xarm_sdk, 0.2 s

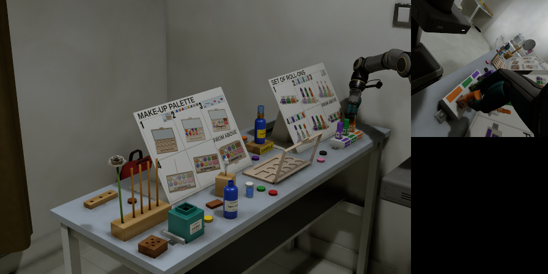R 461 -194 90, 1 1 -100, -13 99 1, 17, tips 13 22 105, 18 53 106, 3 50 106. Base. Camera -397 1726 739, 61 -71 -34, -76 -65 0
arm.set_servo_cartesian([461.3, -193.6, 89.9, 179.7, 0.4, -172.2])
arm.set_gripper_position(175)
arm.move_thumb(12.7, 22.3, 104.6)
arm.move_index(18.0, 52.9, 106.0)
arm.move_middle(3.1, 50.1, 105.8)
base.move(0.0, 0.0, 0.0)

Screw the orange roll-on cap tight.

arm.set_servo_cartesian([461.3, -193.7, 89.6, 179.7, 0.4, -172.3])
arm.set_gripper_position(0)
arm.move_thumb(13.7, 38.3, 100.6)
arm.move_index(17.0, 41.9, 103.0)
arm.move_middle(3.1, 48.1, 103.8)
base.move(0.0, -0.2, 0.0)
